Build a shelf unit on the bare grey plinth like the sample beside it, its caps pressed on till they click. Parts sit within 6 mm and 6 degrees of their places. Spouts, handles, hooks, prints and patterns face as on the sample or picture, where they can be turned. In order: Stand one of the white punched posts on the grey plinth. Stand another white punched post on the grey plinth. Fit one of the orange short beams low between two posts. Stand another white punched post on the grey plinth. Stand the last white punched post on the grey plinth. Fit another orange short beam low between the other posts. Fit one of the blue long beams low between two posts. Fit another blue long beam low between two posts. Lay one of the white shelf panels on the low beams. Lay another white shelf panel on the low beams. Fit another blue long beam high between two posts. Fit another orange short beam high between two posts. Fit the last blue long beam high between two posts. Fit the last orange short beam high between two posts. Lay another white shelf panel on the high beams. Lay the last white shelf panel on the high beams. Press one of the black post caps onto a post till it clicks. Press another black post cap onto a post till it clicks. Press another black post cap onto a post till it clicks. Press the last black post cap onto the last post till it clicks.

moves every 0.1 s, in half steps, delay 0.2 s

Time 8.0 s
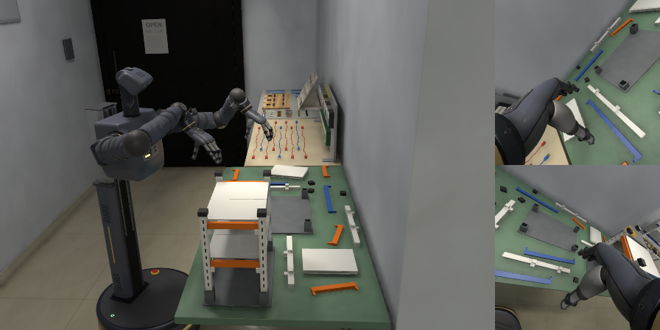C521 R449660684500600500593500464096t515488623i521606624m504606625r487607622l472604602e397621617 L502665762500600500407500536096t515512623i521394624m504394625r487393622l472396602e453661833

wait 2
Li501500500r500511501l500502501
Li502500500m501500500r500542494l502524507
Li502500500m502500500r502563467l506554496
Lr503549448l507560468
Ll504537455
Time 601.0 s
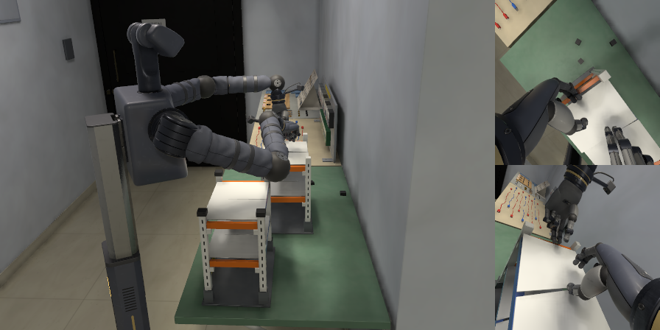C521 R533648689521592532553462576040t515519624i524574625m506574625r490540566l479539560e514630576 L532647714501568427487428432040t515481624i524426625m507425626r490460566l479461560e447594722

R500510502 L499510494
R500510500 L500510498
L502504500
R504502499 L504502499
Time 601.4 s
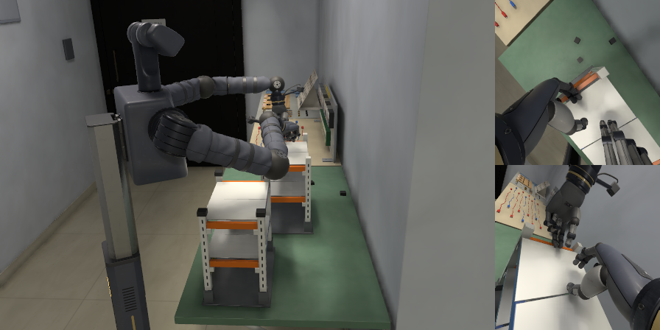C521 R533650691521592532553462576040t515519624i524574625m506574625r490540566l479539560e513630577 L531649713501568427487428432040t515481624i524426625m507426626r490460566l479461560e447595722

R506502499 L508502499
R510500498 L510500498
R512500500 L510500498
R510500500 L510500500m499498500
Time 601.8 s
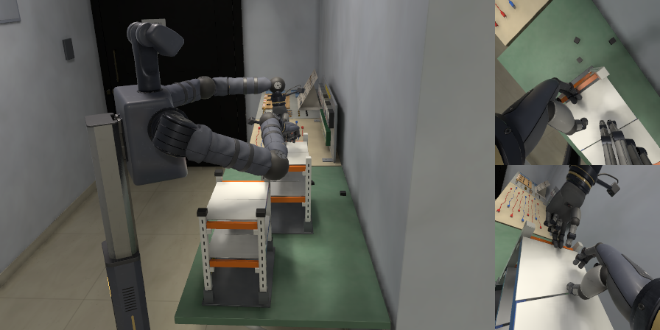C521 R534650691521592532553462576040t515519625i524574625m506574625r490540566l479539560e513629577 L533649713501568427487428432040t515481624i524426625m507427625r490460566l479461560e449595721

R508500501 L510500500
R508500501 Lm500497500
L504500499
R500496500 L502496500
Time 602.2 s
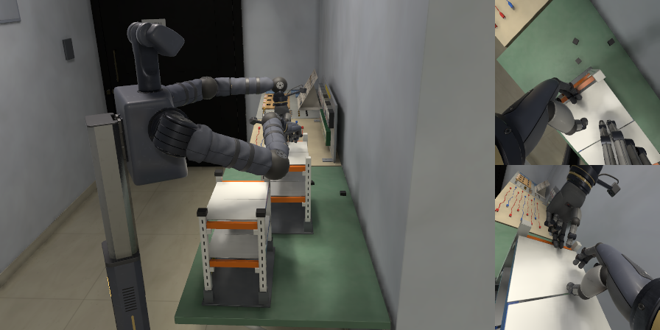C521 R536650691521592532553462576040t515519625i524574625m506574625r490540566l479539560e514629577 L535649713501568427487428432040t515481624i524426625m506426625r490460566l479461560e450595720

R500488500 L500488500
R500486500 L500486500m500499500
Lm500501500
R498496498
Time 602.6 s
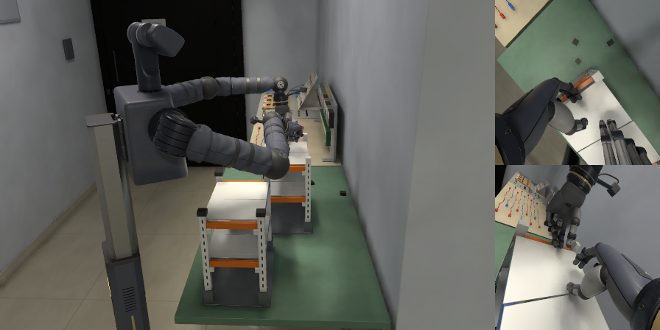C521 R537649691521592532553462576040t515519625i524574625m506574625r490540566l479539560e514628577 L535647713501568427487428432041t515481624i524426625m506424625r490460566l479461560e451594720

hold
Lm500501500
hold
L500498500
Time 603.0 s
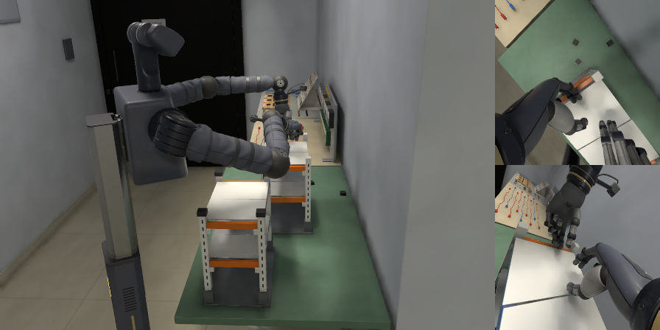C521 R536648691521592532553462576040t515519625i524574625m506574625r490540566l479539560e514628577 L535647713501568427487428432040t515481624i524426625m506425625r490460566l479461560e451594720

R500498500 L500496500
R500492500 L500494500
R500484498 L500488502
R501476494 L500478502
R502468477498502500500 L498466502
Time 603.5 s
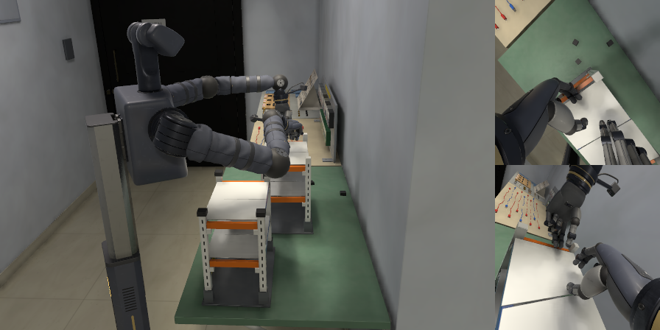C521 R536646691521592532553462576040t515519625i524574625m506574625r490540566l479539560e514627577 L535645713501568427487428432040t515481624i524426625m506426625r490460566l479461560e451593720

R505462457498504500500 L496458503502500498500
R507462432498504502500e524486446 L483454495508502497500
R506466412499504504500e525488429 L465454485512504496500
R507470404497504505500e522490420 L448452478515506494500
